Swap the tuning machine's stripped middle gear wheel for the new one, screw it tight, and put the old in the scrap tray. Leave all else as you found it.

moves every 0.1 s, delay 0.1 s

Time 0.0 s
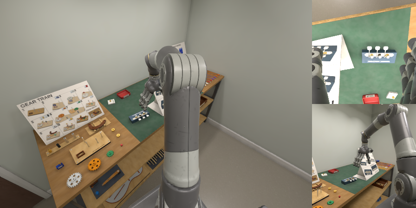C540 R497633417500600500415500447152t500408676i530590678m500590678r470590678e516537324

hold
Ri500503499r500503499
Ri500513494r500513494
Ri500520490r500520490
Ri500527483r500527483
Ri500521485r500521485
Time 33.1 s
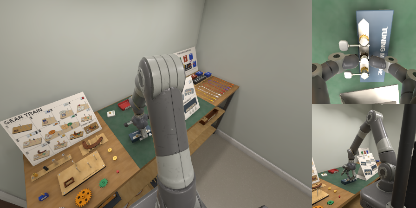C540 R475677384500600500474500596016t500479657i530621660m500519660r470624658e500537321

R500500500500547500500t500505500
R500500500500539500500m500495500r500501499
R500500499500524500500t500503498i500503498m500494497r500500499
R500500499500505500500t500508495i500499500m500485491r500498502
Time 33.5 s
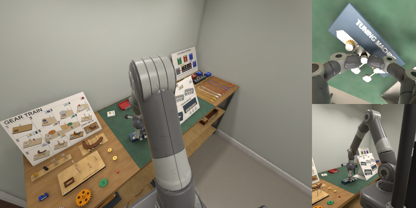C540 R475677384500600500539500592009t500483658i530621660m500516660r470623659e496537319

R500500500500479500500t500514491i500495504m500477484r500494505
R500499500500456500500t500512493i500492506m500479486r500493505
R500499499500447500500t500512494i500492506m500479488r500492506
R500499499500446500500t500511494i500492506m500481489r500495504
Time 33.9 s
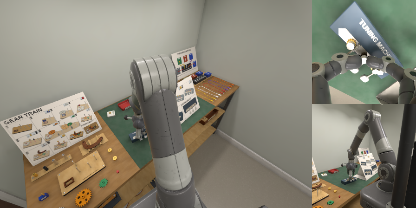C540 R475677384500600500498500600006t500485656i530616664m500514659r470612667e500537321

R499499499500446500500t500509495i500492505m500483490r500498501
R499500499500447500500t500507496i500492505m500485492
R500500499500447500500t500506497i500492505m500487493r500499500
R500500499500448500500t500504498i500495503m500491496r500498501
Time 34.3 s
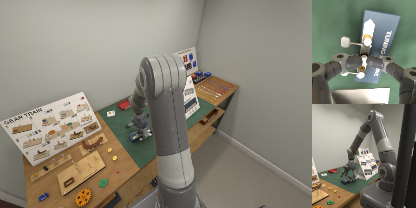C540 R475677384500600500425500566006t500485657i530606671m500514659r470608670e505537323

R500500499500453500500t500501499i500501499m500497498r500500501
R499500499500464500500t500499500i500505497m500501500r500501500
R499500499500499500500t500498500m500502500
R500500500500534500500t500497500m500503500
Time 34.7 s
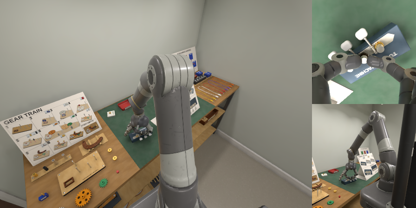C540 R474677384500600500401500512009t500483657i530606671m500516660r470609670e508537324

R500500500500550500500
R500500500500554500500t500498500
R500500500500554500500t500498500i500505497r500504497e491499496
R500500500500553500500i500510492r500505496
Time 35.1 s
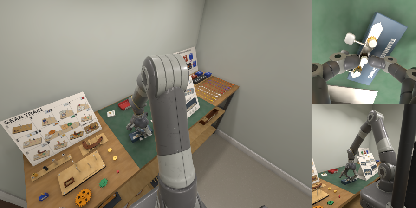C540 R475677384500600500437500577014t500481657i530608670m500518660r470608670e503537322

R500500500500553500500t500498501i500512491m500501500r500513490
R499499500500552500500t500504501i500512490m500496500r500516487
R500499500500547500500t500502500i500507494m500497499r500513489
R501500500500540500500t500508497i500499501m500488494r500504497
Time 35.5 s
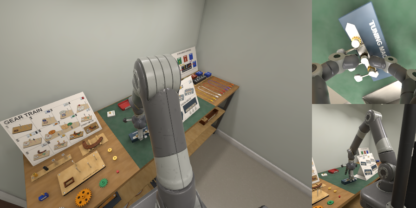C540 R474677384500600500513500599012t500481658i530622659m500517660r470620661e498537320

R500501500500524500500t500513493i500493506m500479488r500498502
R500500499500505500500t500516490i500492506m500475483r500494505
R500500499500479500500t500513492i500492506m500477486r500492506
R500500499500456500500t500514492i500492506r500492506
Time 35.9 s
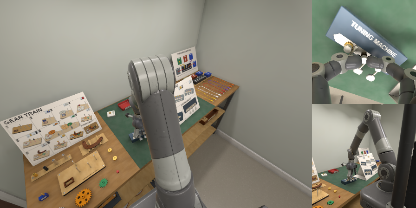C540 R475677384500600500536500593006t500485656i530615664m500514658r470617664e497537320

R500500499500447500500t500512493i500492505m500479488r500494504
R500500499500446500500t500510494i500492505m500481489r500493504
R500501499500446500500t500509495i500492505m500483491r500494504
R500501500500447500500t500507496i500492505m500485492r500493504
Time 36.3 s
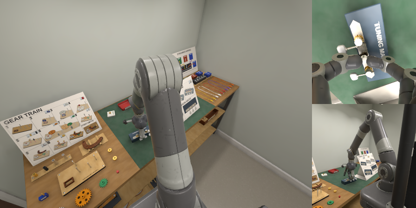C540 R475677384500600500458500591006t500485657i530606670m500514659r470607670e503537322

R500501500500447500500i500492504m500487493r500494503
R500501499500448500500t500505498i500497502m500490496r500498501
R500501499500453500500t500502499i500502499m500497498r500503499
R500501500500464500500t500499500i500505497m500501500r500505498
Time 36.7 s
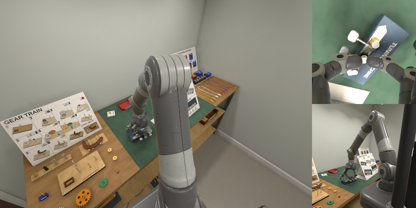C540 R475677384500600500405500532006t500485657i530599675m500514659r470603673e508537323

R500501500500498500500t500498500m500502500
R499501500500534500500t500496500m500503500
R499500500500551500500t500497500
R500500500500554500500
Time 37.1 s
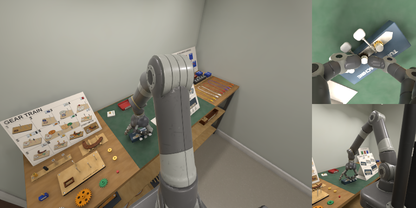C540 R475677384500600500410500544012t500482657i530603672m500517659r470607671e506537323

R500500500500554500500t500498500i500504498r500503498
R500500500500554500500t500498501i500512492r500505496
R500499500500553500500i500515490m500501501r500512490
R500499500500552500500t500504501i500517487m500497501r500516487
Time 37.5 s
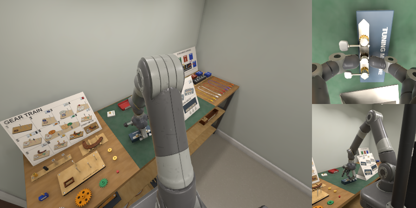C540 R475677384500600500474500596015t500480657i530611667m500518659r470608670e500537320

R500500500500547500500m500496501
R500501500500540500500t500501500i500506495m500499500
R500500500500524500500t500503498i500499501m500494496r500505495
R500500500500505500500t500508495i500493506m500485491r500500499
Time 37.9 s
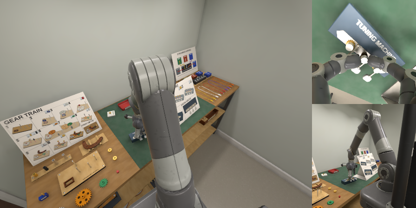C540 R475677384500600500539500592011t500482658i530625657m500516660r470620661e496537319

R500500500500479500500t500513492m500478486r500496503
R500500499500456500500t500513492i500492506m500478486r500495504
R500499499500447500500t500513493i500492506m500479487r500495503e516499505
R500499499500446500500t500512494i500492506m500480489r500497502
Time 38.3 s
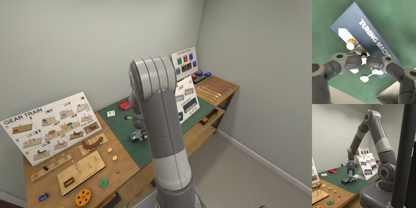C540 R475677384500600500498500600006t500485656i530616664m500514658r470612668e500537321

R500500499500447500500t500510495i500492505m500482490r500498501
R500500499500447500500t500509495i500492505m500484491
R500500500500447500500t500507496i500492505m500486492r500502499
R500500500500448500500t500505497i500495503m500490495r500503498
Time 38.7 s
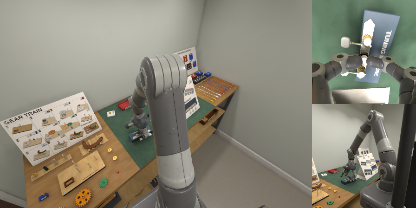C540 R475677384500600500425500566006t500485657i530606671m500514659r470604673e506537323

R500500499500452500500t500502499i500501499m500496498r500502499
R500500499499460500500t500499500i500505497m500501500
R500500500499477500500t500498500m500502500
Rt500497500m500503500
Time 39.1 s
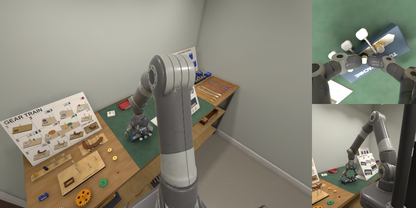C540 R475677384500600500400500505009t500484657i530606671m500516660r470605672e510537324

Rt500497500
Rt500497500i500501499
R500500500500504500500
R500500500500522500500i500508494r500509493
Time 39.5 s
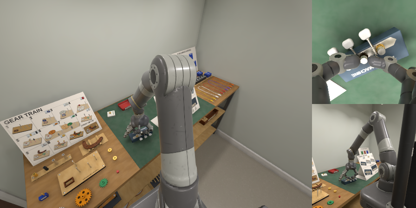C540 R475677384500600500400500504014t500480657i530608669m500518659r470606672e509537324

R500500500501541500500t500499501i500512491r500513491
R500500500501550500500i500512491r500510493
R500500500500553500500t500499501i500509493m500501501r500511491
R500500500500553500500
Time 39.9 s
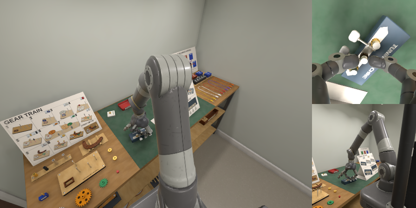C540 R475677384500600500422500562015t500479657i530620661m500518660r470617663e504537322

R500500500500553500500i500503497r500506495
R500499499500553500500
R500499500500552500500t500504500m500496500r500502498
R500500500500548500500t500503499i500500501m500496498r500499500
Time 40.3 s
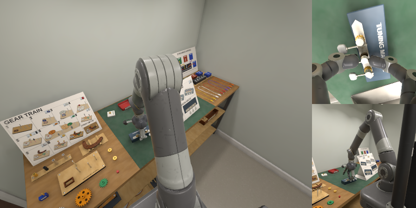C540 R475677384500600500493500600016t500479658i530624657m500519660r470624657e499537320

R500501500500540500500t500508496i500497503m500487493r500497502
R500500500500524500500t500500499i500500501m500498499r500501499
R500500499500505500500t500506497i500496503m500488494r500498502
R500499499500478500500t500512494i500492506m500479488r500494505
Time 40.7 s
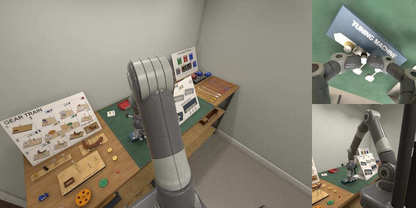C540 R475677384500600500541500591009t500482656i530623658m500515659r470623658e496537319

R500500499500456500500t500515491m500475483r500492506
R500500499500447500500t500512493i500492506m500477486r500492506
R500500499500446500500t500512494i500492505m500478487r500492506
R500500499500446500500t500510495i500492505m500481489r500492505
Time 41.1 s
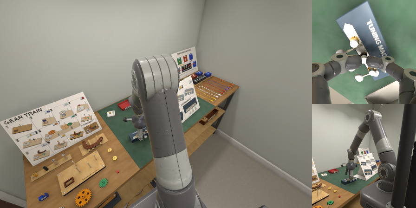C540 R475677384500600500478500597006t500484656i530614665m500514659r470615665e501537321

R500500499500447500500t500509496i500492505m500483491r500492505
R500500499500447500500t500507496i500492505m500485492r500492505
R500500499500448500500t500505498i500495503m500490495r500495503e516501507
R500501499500452500500t500502499i500501499m500496498r500501499
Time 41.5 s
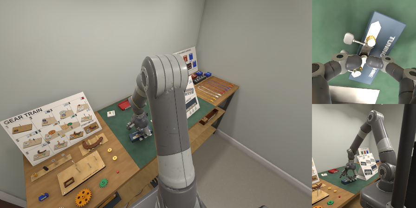C540 R475677384500600500413500549006t500484656i530604672m500514659r470605671e507537323

R500501499500464500500t500499500i500505497m500501500r500505497
R500500499500499500500t500498500m500502500
R500500500499534500500t500497500m500503500
R500500500500550500500t500497500
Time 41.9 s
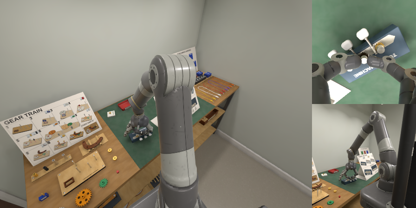C540 R475677384500600500403500526010t500483657i530607669m500516660r470609669e508537324

R500500500500554500500
R500500500500554500500i500503498r500503498
R500500501501553500500t500499500i500507496m500501500r500506496
R500500500501553500500i500506496
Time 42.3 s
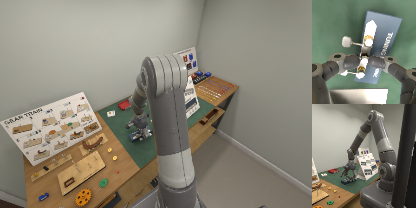C540 R475678384500600500454500589014t500480656i530609668m500518660r470610668e502537322

R500499500500552500500t500504501i500514490m500496500r500513490
R500500500500547500500t500502501i500510492m500496499r500510492
R500500500500540500500t500507497i500502498m500488494r500502498
R500500499500524500500t500501500i500502498m500497499r500503498
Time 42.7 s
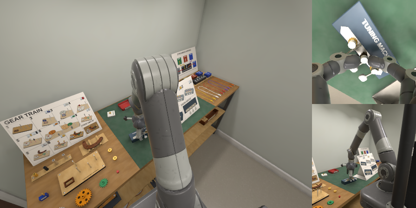C540 R475677384500600500528500596010t500482657i530622660m500516660r470622659e497537319

R500500499500505500500t500506497i500502498m500488494r500498502
R500500499500479500500t500511494i500500499m500479488r500493506
R500500499500456500500t500513492i500495504m500477485r500490508
R500500499500447500500t500512494i500494504m500479488r500493505
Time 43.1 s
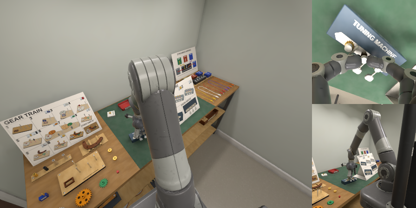C540 R475677384500600500520500598006t500484656i530616665m500514659r470615665e498537320

R500500499500445500500t500510495i500496503m500481490r500497502
R500500499500445500500t500509496i500497502m500483491r500499501
R500500499500446500500t500507496m500485492
R500500499500447500500t500506497m500488493r500501499
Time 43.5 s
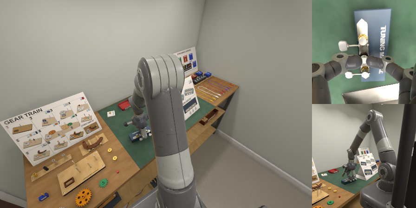C540 R475677384500600500440500580006t500485657i530607671m500514659r470608671e504537322

R500501499500448500500t500504498i500501499m500491496
R500501500500452500500t500501500i500502499m500497499
R500500500500464500500t500499500m500501500r500500501
R500500499500499500500t500498500i500503498m500502500r500499501
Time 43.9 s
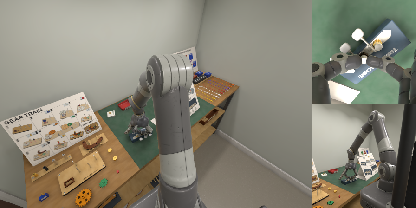C540 R475677384500600500401500516007t500484657i530605672m500515660r470608670e509537324

R500501499500534500500t500497500m500503500r500499501
R499501500500550500500t500497500
R500500501500554500500m500502500
R500499501500554500500t500498500i500508495r500505496
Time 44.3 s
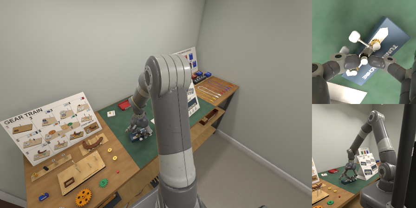C540 R475678384500600500421500562013t500481657i530605672m500518660r470607671e504537322

R500499500500554500500i500507495r500511492
R500500500500553500500t500499501i500513491
R500500500500552500500t500504501i500517486m500496500r500515488
R500500500500548500500t500502500i500515488m500496499e492500496
